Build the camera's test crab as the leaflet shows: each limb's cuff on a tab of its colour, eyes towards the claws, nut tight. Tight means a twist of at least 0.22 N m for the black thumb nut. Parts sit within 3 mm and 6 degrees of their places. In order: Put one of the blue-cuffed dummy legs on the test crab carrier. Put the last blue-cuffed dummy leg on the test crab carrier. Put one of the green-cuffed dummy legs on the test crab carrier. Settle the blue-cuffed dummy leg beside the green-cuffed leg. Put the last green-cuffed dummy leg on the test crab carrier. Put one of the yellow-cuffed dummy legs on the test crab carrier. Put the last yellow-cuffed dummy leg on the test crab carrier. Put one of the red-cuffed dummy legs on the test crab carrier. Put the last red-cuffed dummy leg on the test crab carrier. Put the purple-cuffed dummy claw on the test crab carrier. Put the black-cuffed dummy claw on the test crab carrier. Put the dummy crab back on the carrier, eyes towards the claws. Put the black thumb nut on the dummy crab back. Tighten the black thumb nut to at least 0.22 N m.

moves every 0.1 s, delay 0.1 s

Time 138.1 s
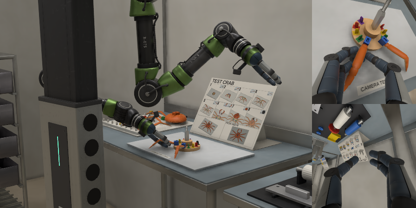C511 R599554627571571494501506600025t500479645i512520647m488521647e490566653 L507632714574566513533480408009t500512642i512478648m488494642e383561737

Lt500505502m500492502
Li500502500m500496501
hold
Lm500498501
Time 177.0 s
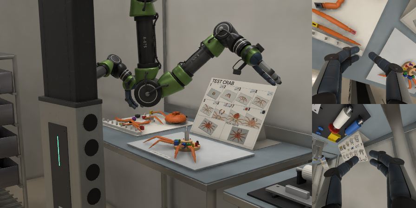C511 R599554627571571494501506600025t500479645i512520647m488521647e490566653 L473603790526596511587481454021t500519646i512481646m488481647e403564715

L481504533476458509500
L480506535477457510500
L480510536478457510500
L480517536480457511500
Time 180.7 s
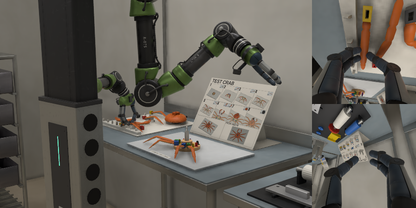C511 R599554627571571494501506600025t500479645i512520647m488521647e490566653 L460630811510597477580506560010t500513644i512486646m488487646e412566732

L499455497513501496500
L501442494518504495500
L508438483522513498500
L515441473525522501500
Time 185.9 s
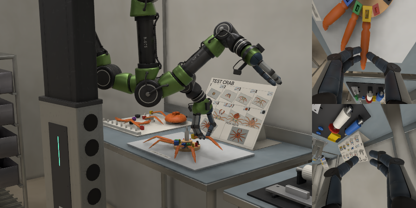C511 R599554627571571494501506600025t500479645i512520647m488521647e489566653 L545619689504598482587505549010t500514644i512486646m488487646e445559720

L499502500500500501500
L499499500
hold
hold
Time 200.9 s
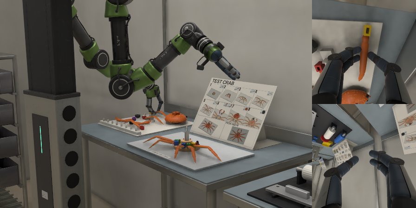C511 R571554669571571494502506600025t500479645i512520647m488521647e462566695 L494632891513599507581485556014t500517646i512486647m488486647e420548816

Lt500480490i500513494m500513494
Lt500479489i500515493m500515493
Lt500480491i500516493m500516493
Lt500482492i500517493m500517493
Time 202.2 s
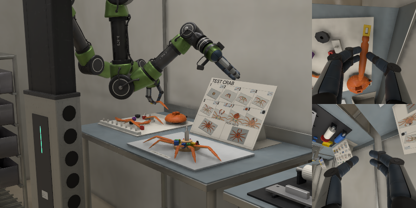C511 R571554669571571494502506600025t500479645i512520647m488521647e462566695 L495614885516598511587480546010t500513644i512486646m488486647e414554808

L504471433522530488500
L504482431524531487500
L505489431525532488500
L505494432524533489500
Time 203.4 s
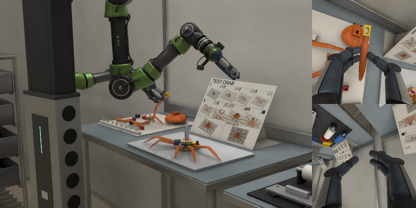C511 R571554669571571494502506600025t500479645i512520647m488521647e462566695 L503603818563574525560475424010t500514644i512486646m488486647e383566773

L507500429517539507500
L507500429516539509500
L508499430515539512500
L509499431513538517500
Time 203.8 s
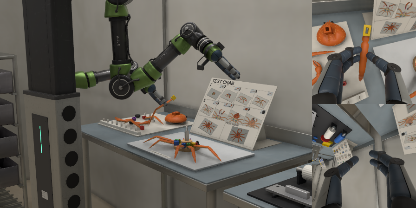C511 R571554669571571494502506600025t500479645i512520647m488521647e462566695 L505603795564576512522497403010t500514644i512486646m488486647e385566774

L509499432512537521500
L509500432510536524500
L510501432509536526500
L510503431509535527500
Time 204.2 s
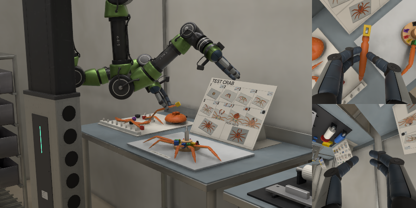C511 R571554669571571494502506600025t500479645i512520647m488521647e462566695 L509604772547588500479511403010t500514644i512486646m488486647e399565776

L510505430508534527500
L509513431507532525500
L508521434506529522500
L506530445505525517500
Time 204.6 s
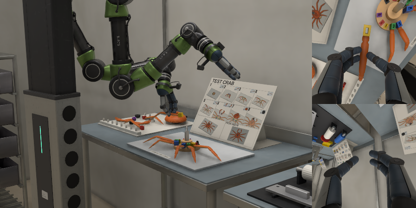C511 R571554669571571494502506600025t500479645i512520647m488521647e462566695 L512607749518598496441507419010t500514644i512486646m488486647e423558772

L503535458503520511500
L500535475
L498531487500506502500
L498520496
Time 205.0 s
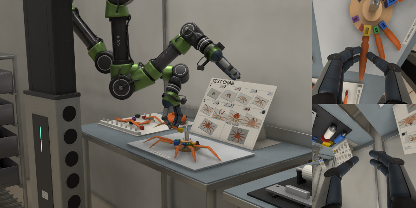C511 R572554668570571494502506600025t500479645i512520647m488521647e462566695 L513619735504600497425501434010t500514644i512486646m488486647e440548764

hold
hold
L499500500
hold
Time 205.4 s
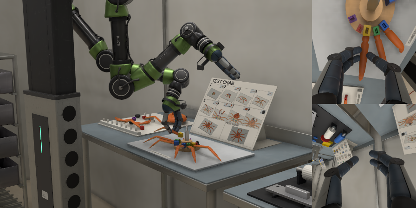C511 R571554669571571494502506600025t500479645i512520647m488521647e462566695 L513623735504600497424501435010t500514644i512486646m488486647e442546763

hold
L498500500
L496502500
L495504500499500499500
L495505500
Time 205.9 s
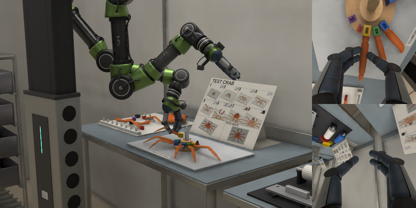C511 R571554669571571494502506600025t500479645i512520647m488521647e462566695 L513623735504600497424501434010t500514644i512486646m488486647e442546763

L496506501
L498506501
L498507500
L499506500t500484494i500518492
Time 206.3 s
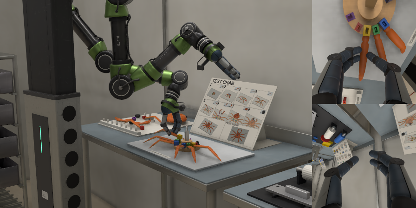C511 R571554669571571494502506600025t500479645i512520647m488521647e462566695 L512625735504600496424501435010t500514644i512486646m488486647e441547764

L499506500
L499506500
L498507500
L498507500
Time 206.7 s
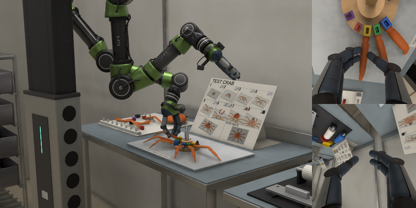C511 R571554669571571494502506600025t500479645i512520647m488521647e462566695 L512628735504600496424501435011t500515645i512487646m488487646e442546763

Lt500482492m500517492
hold
hold
Lt500485494i500514494m500515494
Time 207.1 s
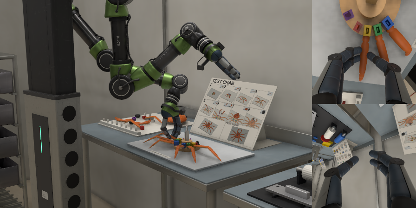C511 R571554669571571494502506600025t500479645i512520647m488521647e462566695 L512629735504600496424501435010t500515645i512487646m488487646e442545763

Lt500494498i500506498m500506498
Lt500501500i500499500m500499500
Lt500502500i500498500m500498500
Lt500503500i500497500m500497500
Lt500503500i500497500m500497500
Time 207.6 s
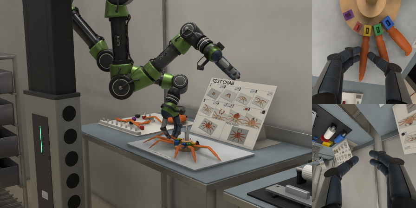C511 R571554669571571494502506600025t500479645i512520647m488521647e462566695 L512629735505600496424501434014t500516645i512485647m488485647e442545763

hold
Li500498500m500498500
Li500498500
Lm500499500
Lt500501501
hold
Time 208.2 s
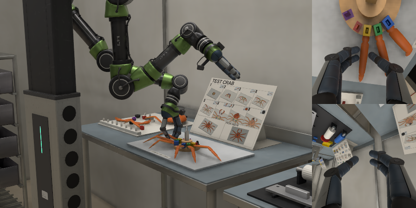C511 R571554669571571494502506600025t500479645i512520647m488521647e462566695 L512630735504600496424501434022t500520646i512481647m488481647e442546763

hold
L499493500t500501500i500499500m500499500
L499487500500500499500
L498485500500500495500
L497486501499500491500
L495487502497500484500
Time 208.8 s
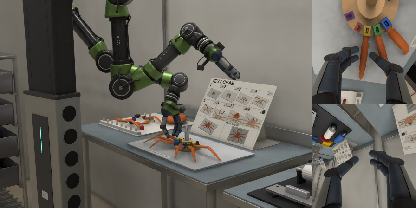C511 R571554669571571494502506600025t500479645i512520647m488521647e462566695 L512627735506600496424502434023t500521646i512480647m488481647e440547764

L493484505496500477500
L488478513495501469500
L484471522496502463500
L479473531499505458500
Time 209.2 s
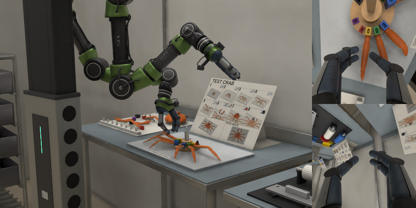C511 R571554669571571494502506600025t500479645i512520647m488521647e462566695 L511622736529596493427517434024t500521646i512480647m488480647e423557767

L476478536503509456500
L475487538509513455500
L476492538515516456500
L478496536521519459500
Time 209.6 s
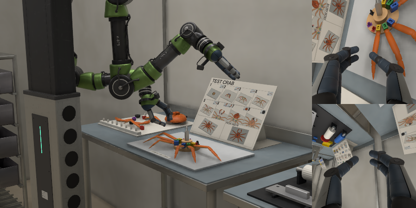C511 R571554669571571494502506600025t500479645i512520647m488521647e462566695 L505614747569572489438551441024t500521646i512480647m488480647e392566773

L480498534526520463500
L481500532531521467500
L482501530535521470500
L483501529538522474500
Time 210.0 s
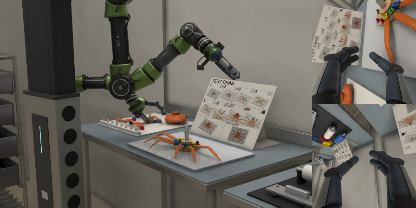C511 R571554669571571494502506600025t500479645i512520647m488521647e462566695 L499612759591539485458586472024t500521646i512480647m488480647e370565774

L484501528540522478500
L485500527542521482500
L486500526543521486500
L487500526544521490500
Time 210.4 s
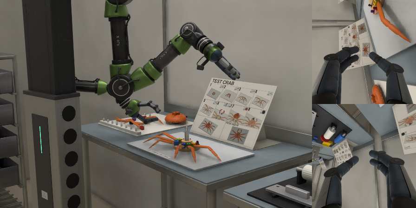C511 R571554669571571494502506600025t500479645i512520647m488521647e462566695 L494612768594523474483596522024t500521646i512480647m488480647e361563772

L487499526544522494500
L487499525544522498500
L488498525543523501500
L488498524543524505500
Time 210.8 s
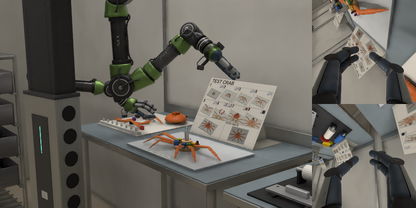C511 R571554669571571494502506600025t500479645i512520647m488521647e462566695 L490611776588531464503573568024t500521646i512480647m488480647e358562769

L489497524543525507500
L489497524542525510500
L489497524541525512500
L488497524540525515500
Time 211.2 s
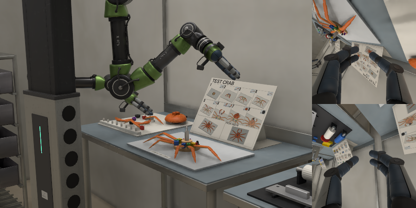C511 R571554669571571494502506600025t500479645i512520647m488521647e462566695 L486611784574556461523534591024t500521646i512480647m488480647e359562767

L488498524539525518500
L488498525538525521500
L488498526537525523500
L487499527535525525500
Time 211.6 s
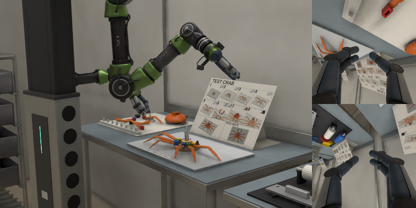C511 R571554669571571494502506600025t500479645i512520647m488521647e462566695 L482611792550583475547499589024t500521646i512480647m488480647e363563768

L485500529533524527500
L483501534531521530500
L481504539528518532500
L480513540520512530500
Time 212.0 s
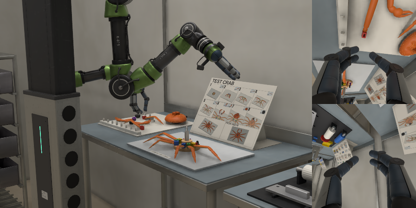C511 R571554669571571494502506600025t500479645i512520647m488521647e462566695 L477612803518598501572486568024t500521646i512480647m488480647e370565770

L481523537512506526500
L485529527505501519500
L490528517501499513500
L494520508500498507500
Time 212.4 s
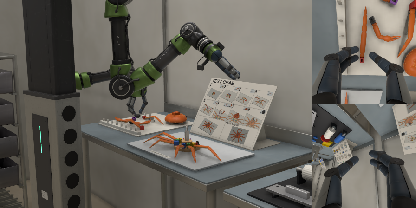C511 R571554669571571494502506600025t500479645i512520647m488521647e462566695 L470618816488597519581499559024t500521646i512480647m488480647e379566772

hold
L498503500
L499500499500500500500
hold
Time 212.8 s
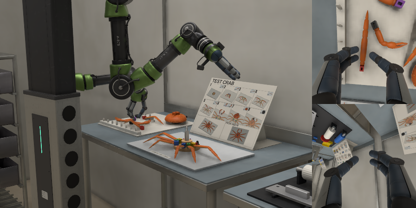C511 R571554669571571494502506600025t500479645i512520647m488521647e462566695 L468623818481597518580504560024t500521646i512480647m488480647e382566773

hold
L498508500499500500500
L497517501
L496522502
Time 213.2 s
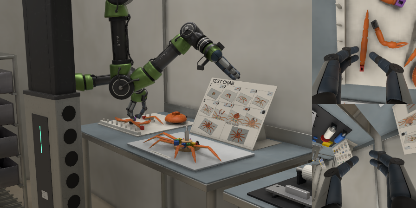C511 R571554669571571494502506600025t500479645i512520647m488521647e462566695 L468625818481597518580505560024t500521646i512480647m488480647e382566773

L496521503499500500500
L496514502
L497508501
hold
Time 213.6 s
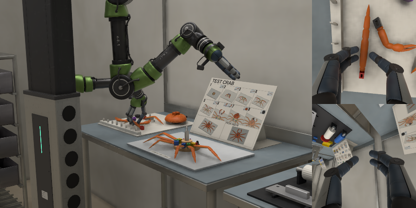C511 R571554669571571494502506600025t500479645i512520647m488521647e462566695 L468631818481597517580506560024t500521646i512480647m488480647e382566773

Lt500495500i500504500m500505500
Li500505500
Lt500495500i500505500m500506500
Lt500494500i500505500m500506500
